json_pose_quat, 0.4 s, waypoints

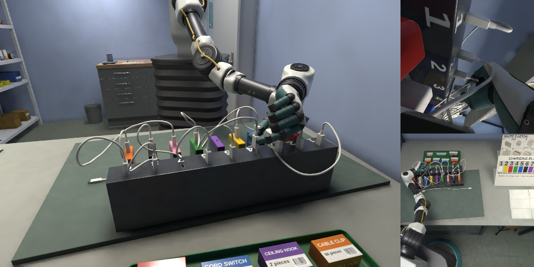R 321 -757 160, -76 -54 -37, 56 -83 8, 1, tips 15 38 123, 16 61 124, 7 45 62, -10 43 56, -22 42 51. Base. Camera 320 -1195 347, -24 89 -39, 97 25 -2
{"arm": {"position": [0.321, -0.757, 0.160], "rotation": [0.193, 0.798, 0.221, -0.527], "gripper": 0.001, "thumb": [0.015, 0.038, 0.123], "index": [0.016, 0.061, 0.124], "middle": [0.007, 0.045, 0.062], "ring": [-0.010, 0.043, 0.056], "little": [-0.022, 0.042, 0.051]}, "base": [0.000, 0.000, 0.000]}

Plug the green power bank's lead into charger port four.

{"arm": {"position": [0.322, -0.758, 0.158], "rotation": [0.194, 0.797, 0.221, -0.527], "gripper": 0.000, "thumb": [0.021, 0.074, 0.102], "index": [0.024, 0.024, 0.103], "little": [-0.021, 0.041, 0.052]}}
